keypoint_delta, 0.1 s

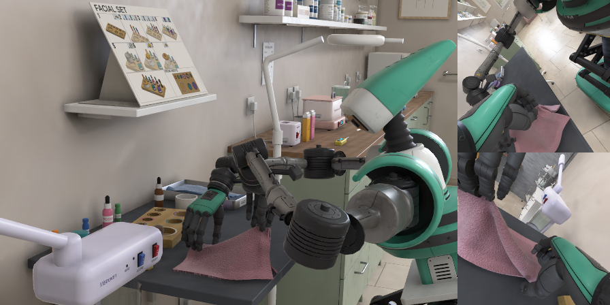R -46 522 1538, -6 99 -12, -54 -14 -83, 62, tips 15 8 124, 21 86 126, 4 85 125, -13 86 122, -28 88 110. L 86 445 1429, -10 99 3, -39 -1 -92, 0, tips 15 -51 120, 21 -68 125, 4 -65 124, -13 -65 122, -28 -67 109. Base. Camera 1343, 0 18 98, 100 -2 0

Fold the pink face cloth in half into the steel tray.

R501503500497499497502501505t500500500i500500499m500499500r500500500l500500500 L500500500498500496502500504t503483490i499514496m501504498r500500500 B500500500
